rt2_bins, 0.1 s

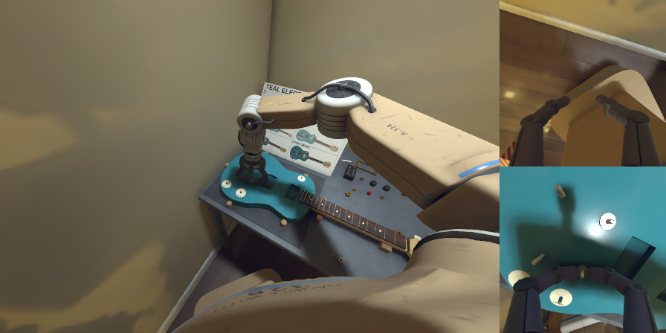R 461 -170 804, 1 0 -100, -48 -88 0, 12, tips 0 -15 129, 0 14 130. L 50 331 430, 0 0 -100, 84 -54 0, 40, tips 0 28 146, 0 -28 147. Base. Head -20 49. Camera 95 -26 1343, 62 -23 -75, -34 -94 0

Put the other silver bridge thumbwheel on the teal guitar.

0 129 128 129 127 128 85 255 128 128 128 128 128 128 128 128 128 128 128 128 174 128 128 128 128 128 128 128 128 128 128 128
